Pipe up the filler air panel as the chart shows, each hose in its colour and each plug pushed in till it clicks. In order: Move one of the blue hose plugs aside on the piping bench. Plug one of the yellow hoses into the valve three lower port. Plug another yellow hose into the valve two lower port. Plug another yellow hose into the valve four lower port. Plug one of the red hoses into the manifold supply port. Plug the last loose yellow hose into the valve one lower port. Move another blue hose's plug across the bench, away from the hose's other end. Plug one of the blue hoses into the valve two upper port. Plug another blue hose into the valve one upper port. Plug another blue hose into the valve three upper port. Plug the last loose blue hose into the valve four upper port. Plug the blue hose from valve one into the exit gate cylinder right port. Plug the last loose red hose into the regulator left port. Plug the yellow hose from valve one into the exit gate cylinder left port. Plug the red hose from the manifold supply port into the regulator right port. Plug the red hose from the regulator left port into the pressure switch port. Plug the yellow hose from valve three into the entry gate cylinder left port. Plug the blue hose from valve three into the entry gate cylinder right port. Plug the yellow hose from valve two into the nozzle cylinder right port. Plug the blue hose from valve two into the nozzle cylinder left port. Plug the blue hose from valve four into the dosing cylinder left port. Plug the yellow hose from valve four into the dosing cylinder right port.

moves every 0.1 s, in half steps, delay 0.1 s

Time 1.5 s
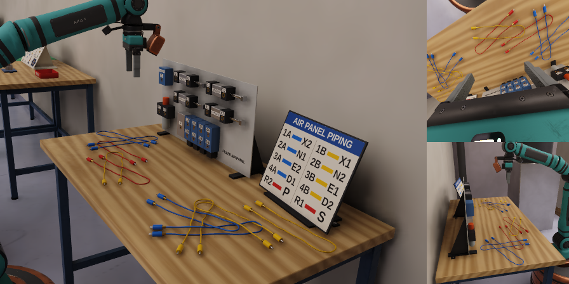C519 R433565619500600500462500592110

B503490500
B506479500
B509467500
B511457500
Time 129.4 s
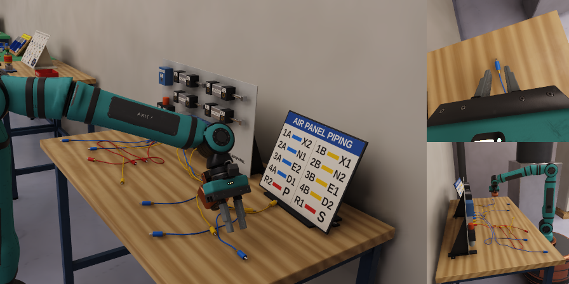C519 R522636487528584454415500448028

R517558480500498500500
R514560481
R509552485
R504540490
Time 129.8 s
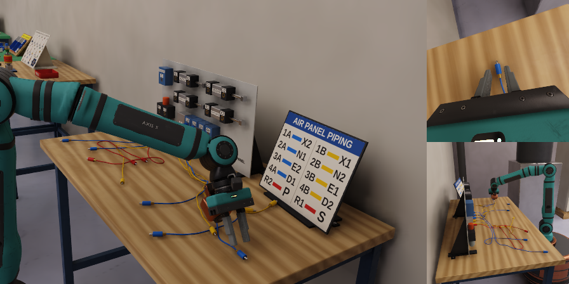C519 R524644484528584454415500447028

R502520497
hold
hold
R497498501500500500472
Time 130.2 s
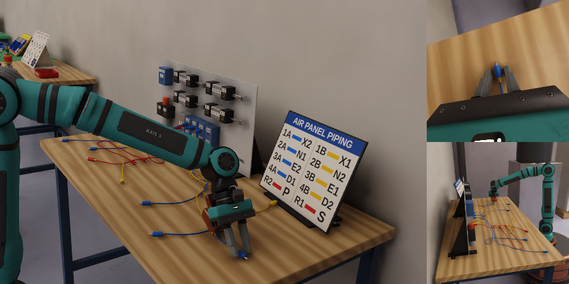C519 R525651483529584454415500447028

hold
hold
hold
hold
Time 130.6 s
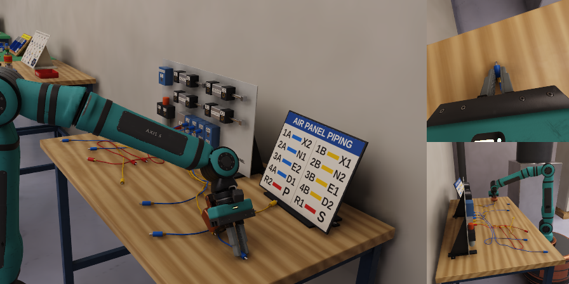C519 R525651483529584454415500447012

hold
R497478501
R497454501
R497424501
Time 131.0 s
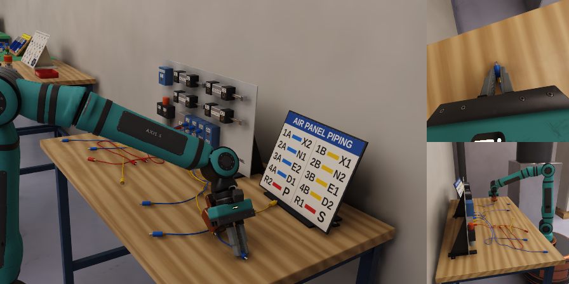C519 R525650483528584454415500447012

R497406505498498499500
R495398516498494499500
R490398531500490500500
R483410556500482500500
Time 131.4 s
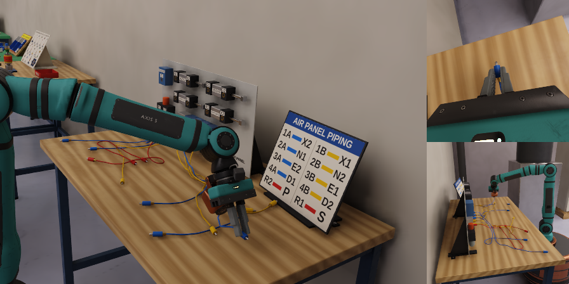C519 R525637483529584454416500446012

R476426575500476500500
R470452597500470500500
R468470607501466498500
R466484613501464498500
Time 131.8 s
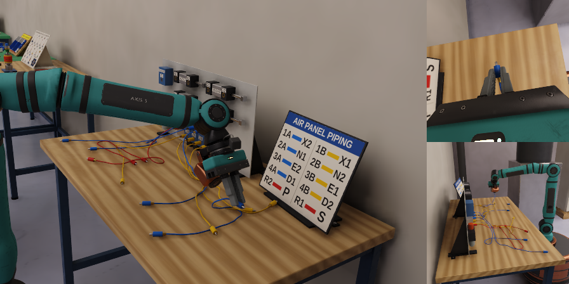C519 R521621496535584459424500435012

R467490615500464500500
R467492615500462500500
R468494615501462502500
R465494615503462500500
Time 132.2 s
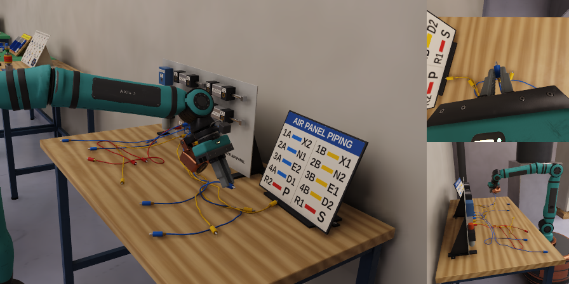C519 R515618518544583467441499419012

R464492615503462501500
R465492613502462499500
R466492614502462499500
R466492613500464500500
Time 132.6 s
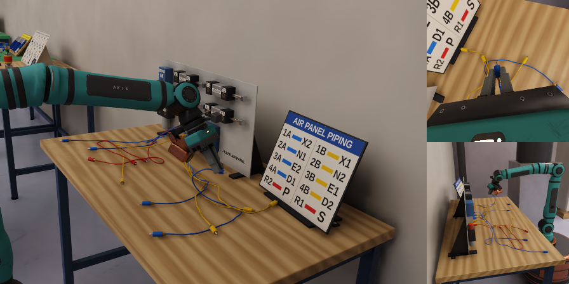C519 R509617539551584479462500407012

R465492615501462502500
R466492615502462501500
R466492616502462500500
R467492614502462500500
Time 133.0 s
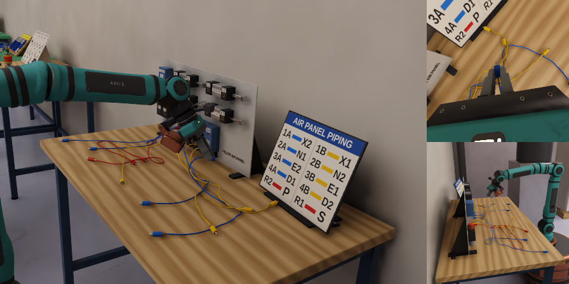C519 R503616560554584491485499401012

R466492616502462500500
R466494615502462502500
R467492615502462500500
R466492613502462500500
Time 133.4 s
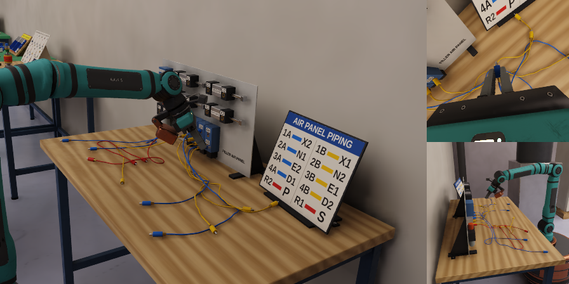C519 R497614582554584504509500400012

R467492614502462500500
R466492615500462500500
R466492615500464500500
R467492611502464501500
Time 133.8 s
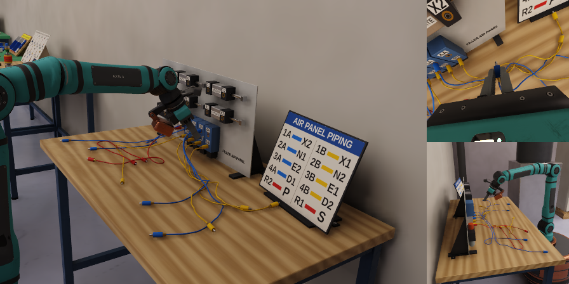C519 R491613603552584517532499405012

R471494605502466501500
R481504593502470501500
R496520580502476501500
R515540560
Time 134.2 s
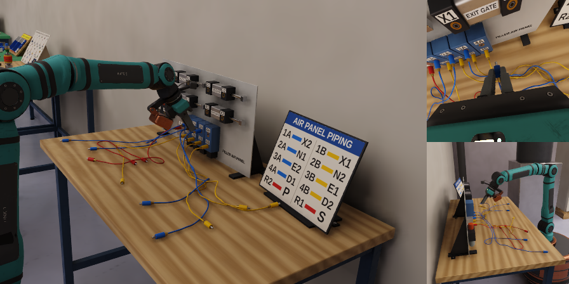C519 R485612623547584527551499414012

R529556543503492499500
R533558530
R527546517
R516526509500500500500
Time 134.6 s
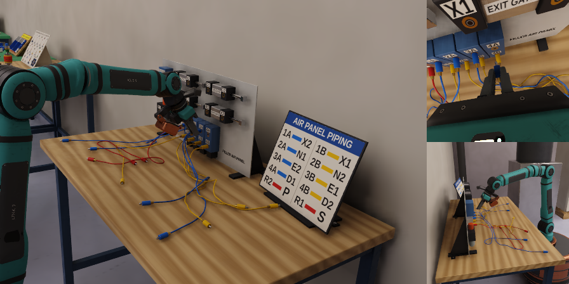C519 R490622633545584531557500418012

hold
hold
hold
hold
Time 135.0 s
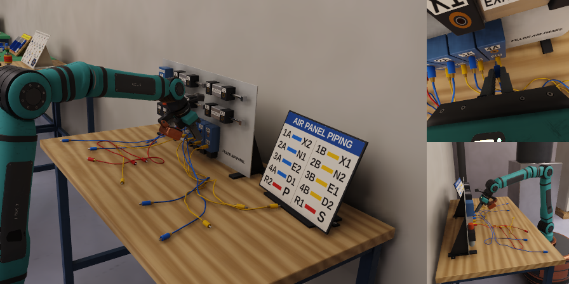C519 R492626634545584531557500418012

hold
hold
R499496494
hold
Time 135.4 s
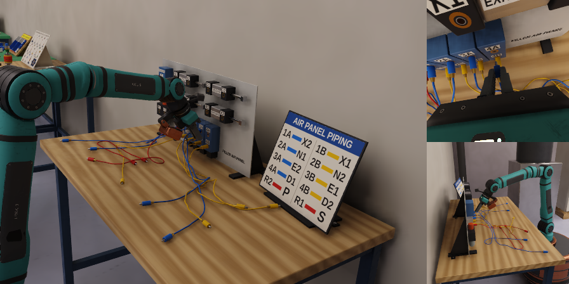C519 R492626634545584531557500418012

hold
R500496497
hold
hold
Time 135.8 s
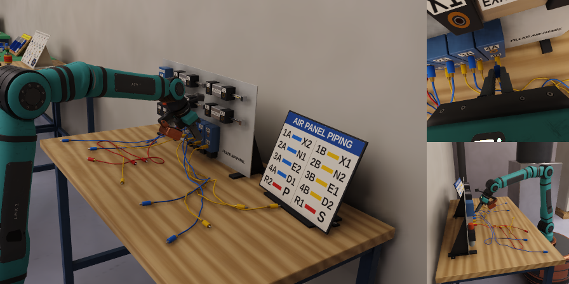C519 R492625634545584531557500418012

hold
hold
hold
R504490501501500498500
R510486502
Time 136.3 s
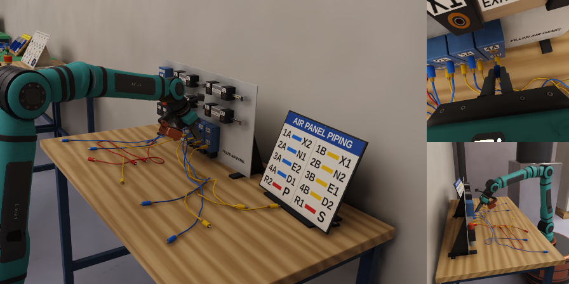C519 R492625634545584531557500418012

R514484505
R513488506501500498500
R510492507
R508494506
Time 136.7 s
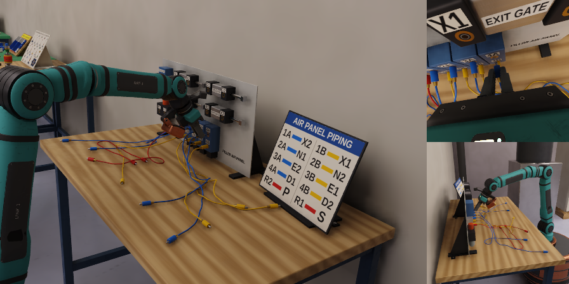C519 R494623635545583532557500418012

R509496504
R509496504
R509498504
R509498504
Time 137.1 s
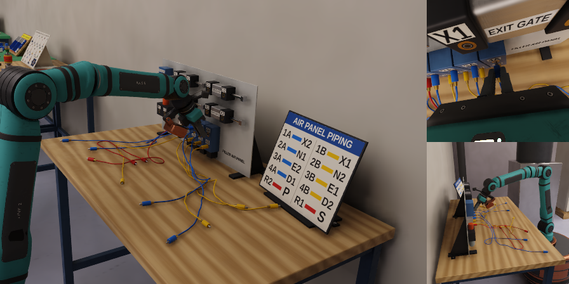C519 R496623637545583532557500418012

R511498505
R513498506
R514500508
R516500509
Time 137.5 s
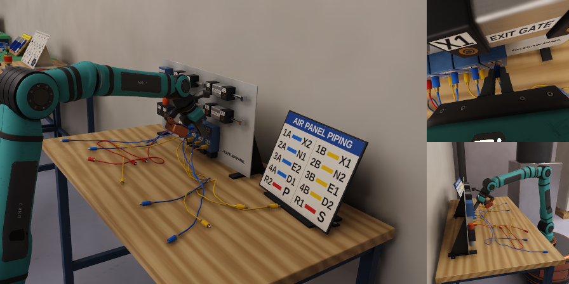C519 R497623637545584531558500418012

hold
R508500503
R503498500
R498498496
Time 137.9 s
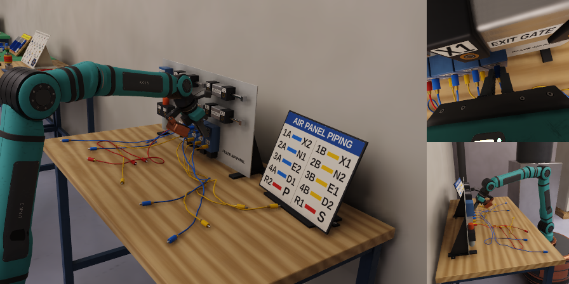C519 R498623638545584531558500418012

R496498495
hold
hold
R498496496500502500516
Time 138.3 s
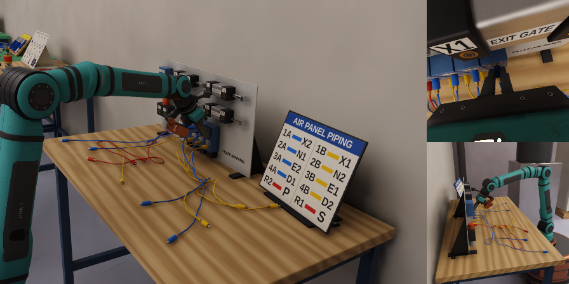C519 R498623638546583532558500418012

hold
hold
hold
R493490493
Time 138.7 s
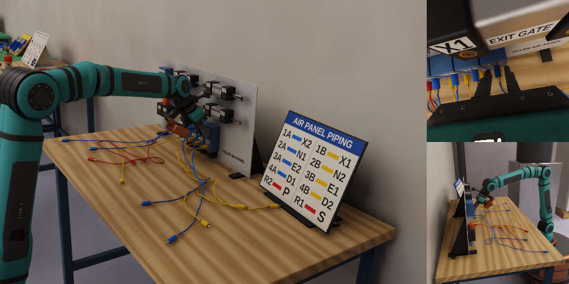C519 R498623638546583532557500418028

R481476485
R465458473
R447446464
R437450461500506500500
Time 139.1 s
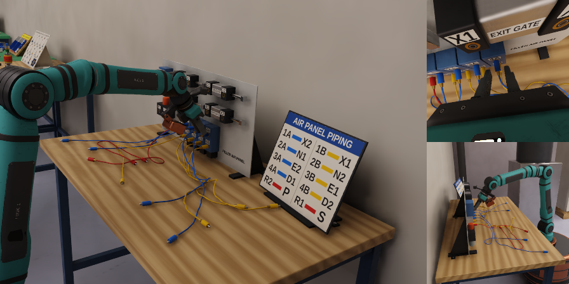C519 R494618635546583532557500418028

R431462469500518500500
R432480486499536502500
R433494505499552502500
R433504518499566502500
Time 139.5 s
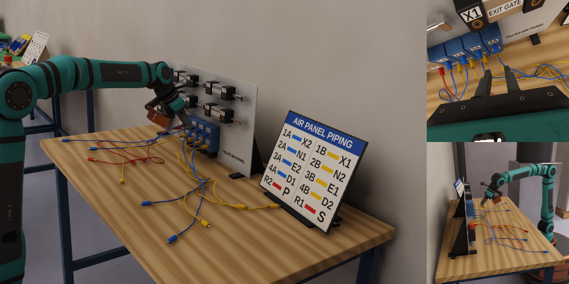C519 R483613630549583527548500412028

R427508523500576500500
R421510524500582500500
R419508524500584500500
R419510525500584500500
